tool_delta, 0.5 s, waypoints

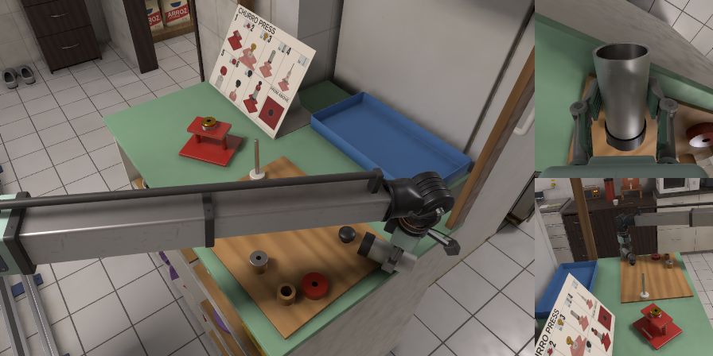R 293 798 540, -9 99 5, -47 1 -88, 50. Base. Camera 833, 0 71 71, 100 0 0

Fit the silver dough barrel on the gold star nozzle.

R495500474500500500487 B500501500
